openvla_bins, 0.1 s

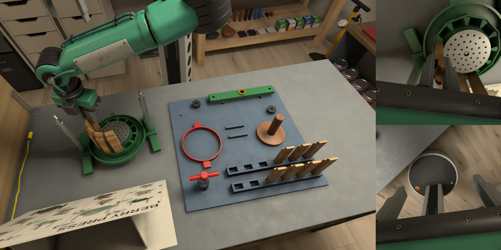R -372 -347 674, 2 56 83, -95 -24 18, 110. L -309 -20 676, 1 56 83, 99 13 -10, 13. Base. Camera 684, -2 -56 -83

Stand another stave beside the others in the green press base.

128 128 128 128 128 128 255 128 128 128 128 128 128 60 128 128 128
